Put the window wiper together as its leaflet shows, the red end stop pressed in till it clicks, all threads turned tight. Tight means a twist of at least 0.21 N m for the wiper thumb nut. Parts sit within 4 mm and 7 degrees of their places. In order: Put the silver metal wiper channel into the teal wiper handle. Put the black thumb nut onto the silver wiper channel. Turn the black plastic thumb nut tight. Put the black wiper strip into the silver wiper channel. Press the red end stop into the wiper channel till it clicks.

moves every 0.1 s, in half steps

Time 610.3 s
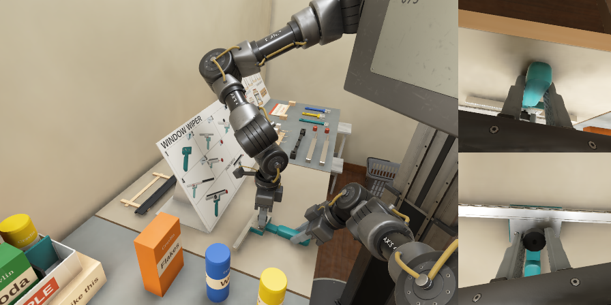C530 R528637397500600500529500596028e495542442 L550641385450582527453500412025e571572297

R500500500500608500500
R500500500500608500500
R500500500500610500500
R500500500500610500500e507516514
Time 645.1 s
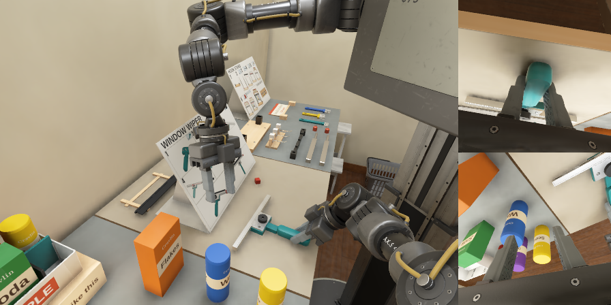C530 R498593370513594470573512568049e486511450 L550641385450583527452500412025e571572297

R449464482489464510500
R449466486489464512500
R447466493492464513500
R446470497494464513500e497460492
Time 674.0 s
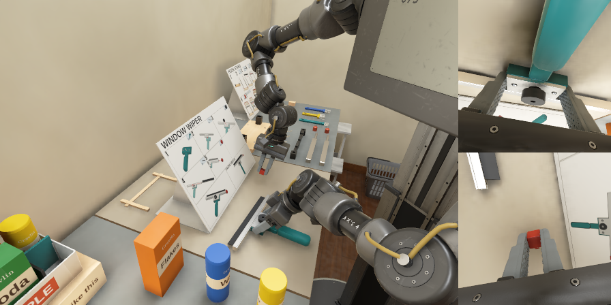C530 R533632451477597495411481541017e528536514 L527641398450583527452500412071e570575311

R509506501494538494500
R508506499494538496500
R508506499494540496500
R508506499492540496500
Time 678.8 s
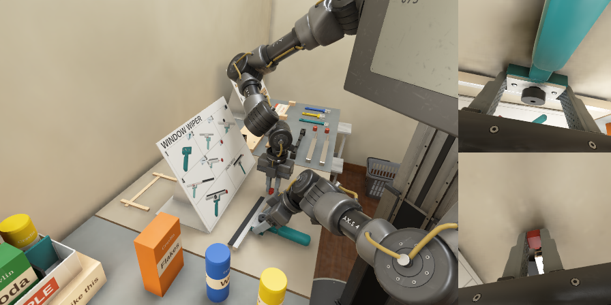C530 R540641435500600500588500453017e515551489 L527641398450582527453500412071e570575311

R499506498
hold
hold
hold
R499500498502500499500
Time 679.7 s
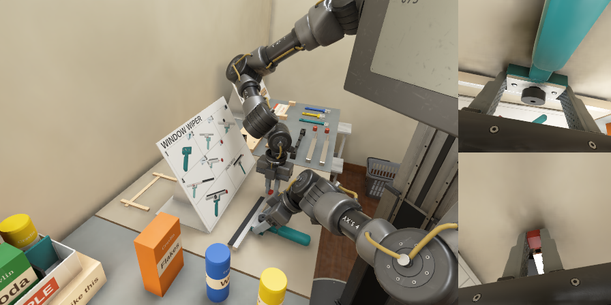C530 R539641433501600501588500452017e514552486 L527641398450583527452500412071e570575311

R495500491
R497500491
R497500491
R497500492
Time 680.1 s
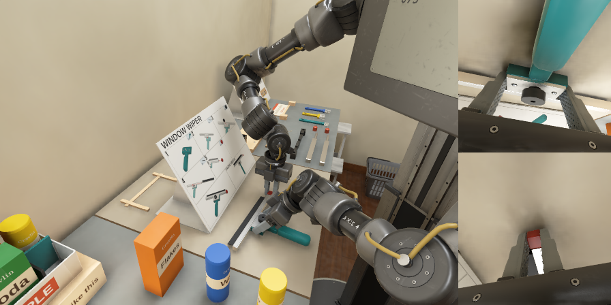C530 R538641431501600501588500452017e513553484 L527641398450583527453500412071e570575311

R498498494
hold
R500500500500500500500 L500500500
hold
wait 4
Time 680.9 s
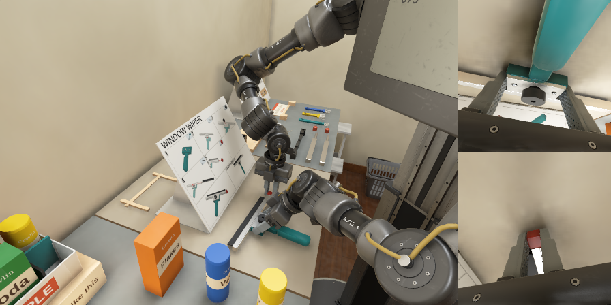C530 R538641431501600502588500452017e512553483 L527641398450583527453500412071e570575310

hold
R499498498 L501500502
R498498494 L504500505
R497498492 L504500507
R496500489498500501500 L505500509
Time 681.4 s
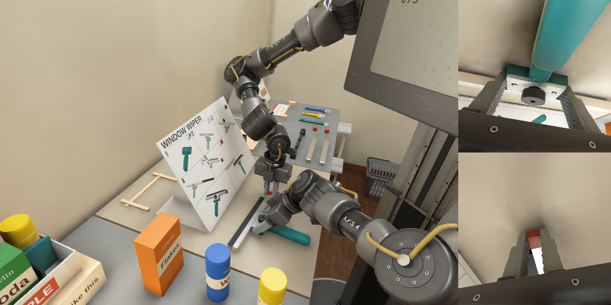C530 R538641431501600502588500452017e512553483 L527641398450583526453500412071e570575310

R494498487 L506500513
R493498486 L507500514
R492498482 L508500516
R493498479 L511500519
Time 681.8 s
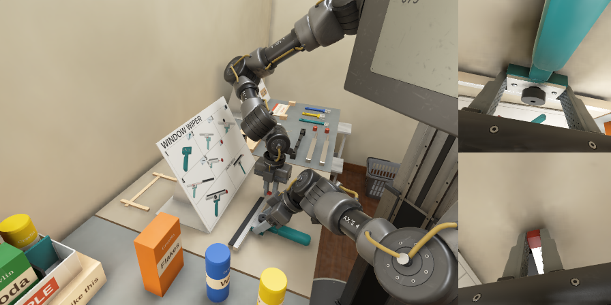C530 R538641431501600503588500453017e512553482 L527641398450582525454499411071e570575311

R492498475 L512500521
R489498474 L513500525
R488496472 L514500527
R487496469 L515500531
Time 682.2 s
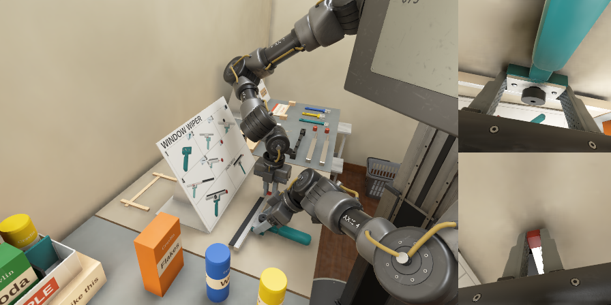C530 R538642431502600504588500453017e512553481 L527641398449583524455498411071e570575311

R502498499498500501500 L500500500502502499500
R501498497494502502500
hold
L501500502
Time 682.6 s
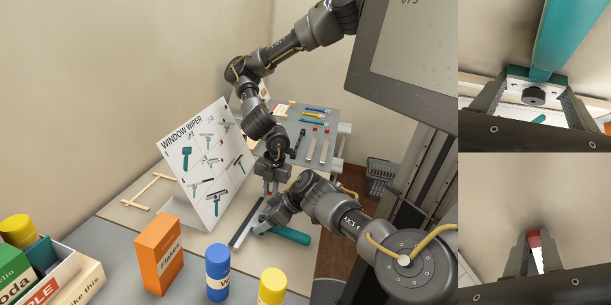C530 R538641431501600502588500453017e512553483 L527641398450582526454499411071e571575311

R500500500
R500500500502500499500
R502498499500500500500 L501500502500502500500
R502498499498500501500
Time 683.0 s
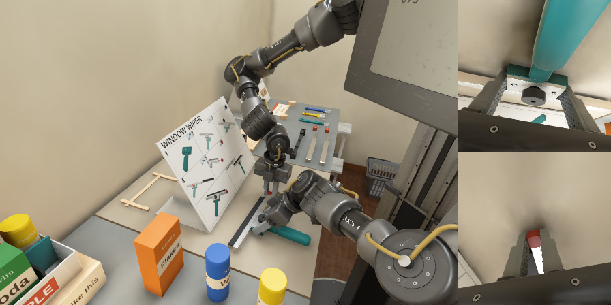C530 R538641431501600502588500453017e512553483 L527641398450583527453500412071e571575311

R503500501 L501500502500502500500
R503500503
R504500505
R504500507
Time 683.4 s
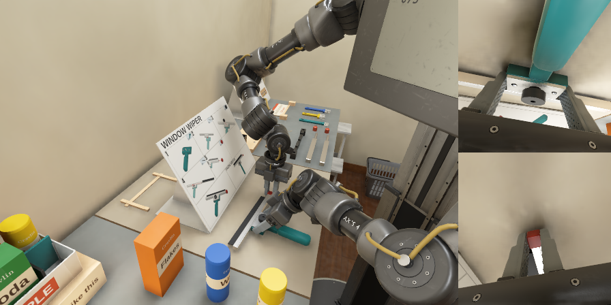C530 R539641431501600501588500452017e513553484 L527641399450583527452500412071e571575311

R504500507
R500500500500500500500 L500500500
hold
hold
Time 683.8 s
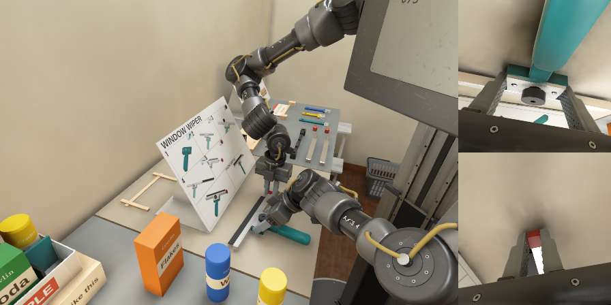C530 R539641431501600501588500452017e513553485 L527641399450582527452500412071e571575311

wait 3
R502500499500500500540 L500500500500500500521
R502498499500500500540
R500498500500500500540
R500500500500500500540
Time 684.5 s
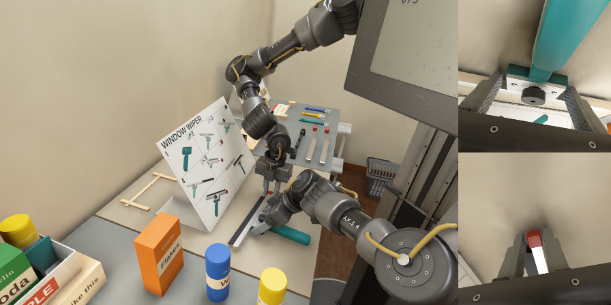C530 R539641431501600501588500452032e513553485 L527641399450582527452500412091e571575311

R500500500500500500528
hold
L502498499
R498500494499500503500 L507484496
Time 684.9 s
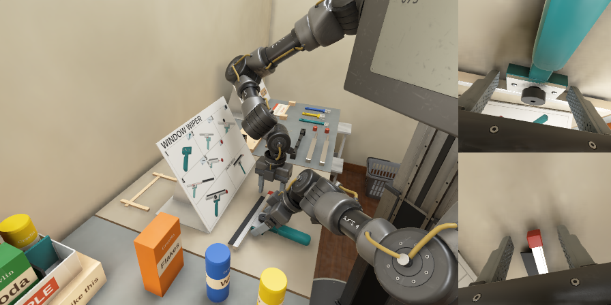C530 R539641431501600501588500452060e513553485 L527641399450583527452500412092e571575311

R494502487495500504500 L514466491
R487502475487498506500 L523442488
R481502464481500511500 L533422484
R477502459477500512500 L537414483
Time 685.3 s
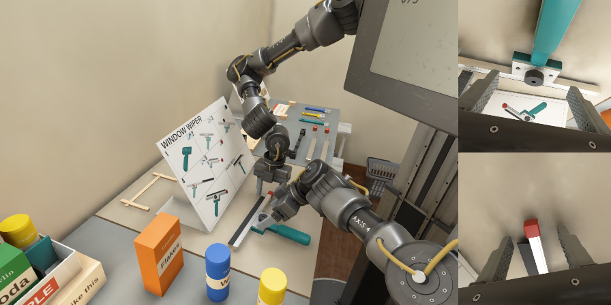C530 R536642426496600493588500453060e515553487 L531630396450583527452500412092e574577306

R477502457477500512500 L535416484
R479502465481500511500 L527432486
R483502474486500509500 L519452489
R488500485491500505500 L511472494
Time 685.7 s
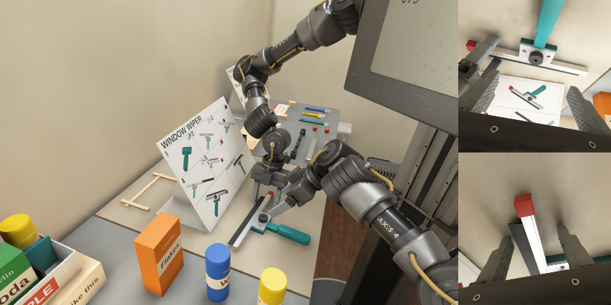C530 R532642419489597481588501453060e520554493 L537616393450582527452500412092e588585308

hold
hold
hold
hold
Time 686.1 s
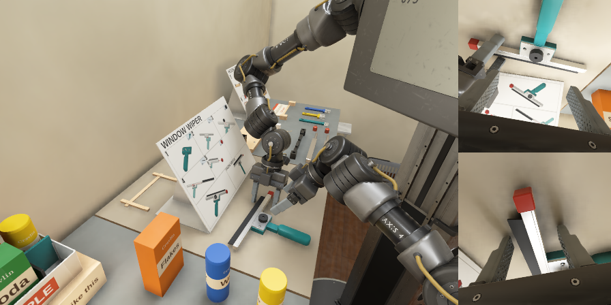C530 R531642419488597479588500453060e521554494 L537615393450583527452500412092e590586310

R508500497
R512500498498500501500
R511498496
R508496497
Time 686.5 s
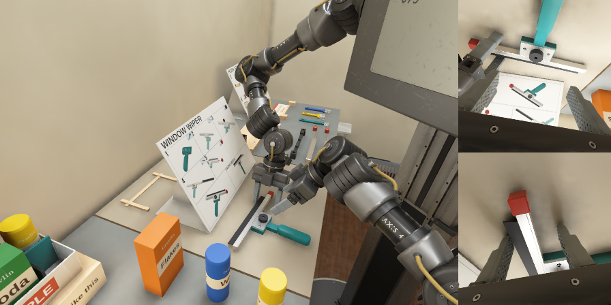C530 R533642418488597478588500453060e522554494 L538615393450583527452500412092e590586310

R505494496
R506494498 L499500498
hold
R502498499
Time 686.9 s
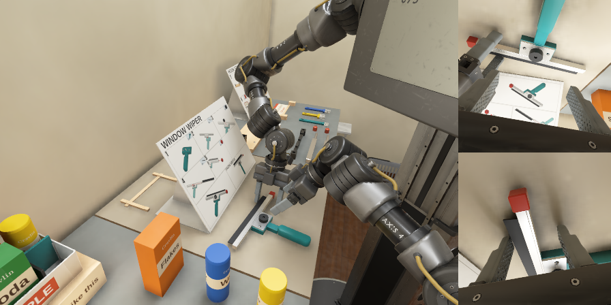C530 R534641418488597478588500453060e521554494 L537615393450583527452500412092e590586310

R498500501
R492496503
R491486505
R491470505
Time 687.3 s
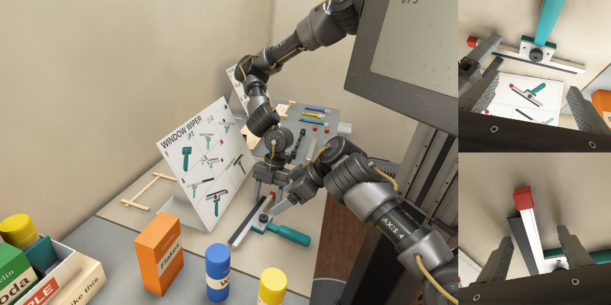C530 R533640418488597478588500453060e521553494 L537615393450583527452500412092e590586310

R496448508
R504432511
R509428514
R510436518e464462489
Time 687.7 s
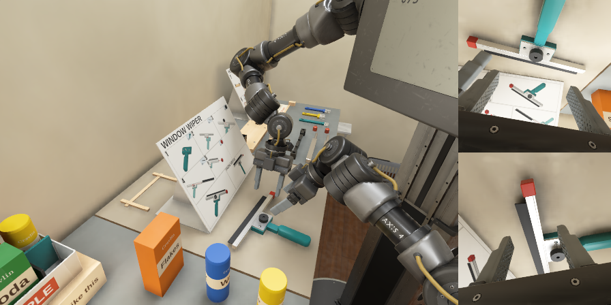C530 R533628420488597478588500453060e516547495 L537615393450583527452500412092e590586309

R508450516
R506466513
R504482507
hold
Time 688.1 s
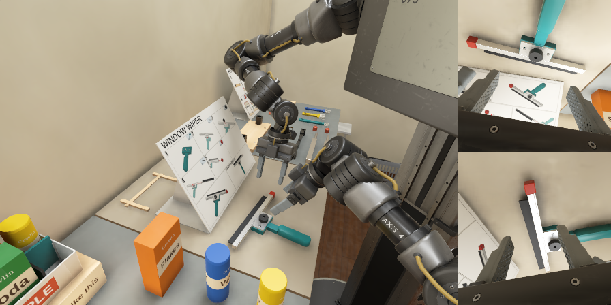C530 R535620423488597478588500453060e512542493 L537615393450583527452500412092e590586309

hold
hold
hold
hold
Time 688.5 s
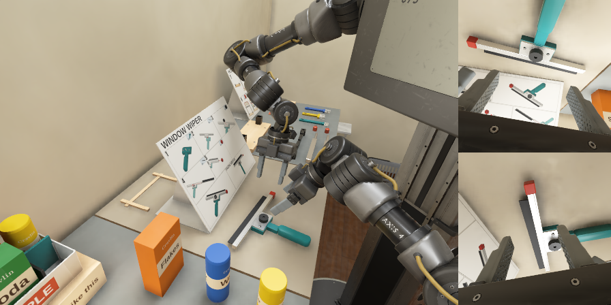C530 R534620423488597478588500453060e511542493 L537615393450583527452500412092e590586309

hold
hold
hold
R500500500
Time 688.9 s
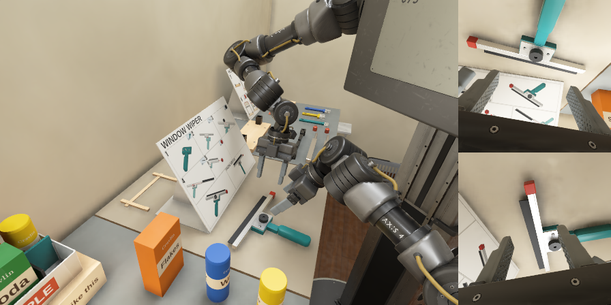C530 R534620423488597478588500453060e511542493 L537615393450583527452500412092e590586309

hold
hold
hold
R500500500
done
